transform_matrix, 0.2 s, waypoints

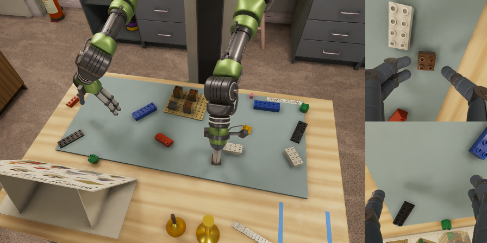R 538 -301 96, 0 0 -100, 9 100 0, 126, tips 0 -75 146, 12 74 146, -12 73 147. L 627 153 60, 0 0 -100, 99 12 0, 46, tips 0 33 145, 12 -31 146, -12 -31 146. Base. Camera 1065 198 816, -57 -20 -80, -24 97 -6
right matrix: -0.996 0.087 -0.002 0.538 0.087 0.996 0.000 -0.301 0.002 0.000 -1.000 0.096; gripper: 0.126; thumb: 0.000 -0.075 0.146; index: 0.012 0.074 0.146; middle: -0.012 0.073 0.147
left matrix: -0.125 0.992 0.000 0.627 0.992 0.125 -0.001 0.153 -0.001 0.000 -1.000 0.060; gripper: 0.046; thumb: 0.000 0.033 0.145; index: 0.012 -0.031 0.146; middle: -0.012 -0.031 0.146
base: 0.000 0.000 0.000

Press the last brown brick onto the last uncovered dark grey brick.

right matrix: -0.996 0.087 -0.002 0.539 0.087 0.996 0.000 -0.301 0.002 0.000 -1.000 0.096; index: 0.012 0.074 0.147; middle: -0.012 0.074 0.147
left matrix: -0.128 0.992 0.000 0.627 0.992 0.128 -0.004 0.153 -0.004 -0.001 -1.000 0.038; gripper: 0.039; thumb: 0.000 0.028 0.145; index: 0.012 -0.027 0.146; middle: -0.012 -0.027 0.146
